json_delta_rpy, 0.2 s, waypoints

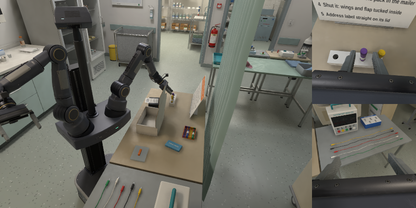R 234 -446 1228, 85 3 -53, 11 -99 12, 110. L 168 689 936, 65 35 -67, 47 -88 0, 38. Base. Camera 1036 -528 1771, -55 64 -55, 75 66 3

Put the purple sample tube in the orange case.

{"left": {"position": {"x": 7.5, "y": 4.2, "z": -10.9}, "rotation": {"roll": -0.2, "pitch": -0.1, "yaw": 0.2}, "grip": 0.00}}
